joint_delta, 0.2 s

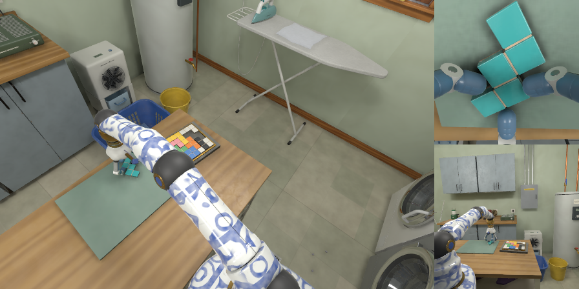R joints 9 70 9 41 -9 71 -62, 696 -68 14, -2 1 -100, 52 86 0, 35, tips 0 -28 133, 21 12 133, -21 12 133. Torso joints 559. Base. Camera 175 130 805, 32 -52 -79, -78 -62 9

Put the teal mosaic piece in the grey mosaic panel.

R500500500500500500500492t500505500i499500500m504497500
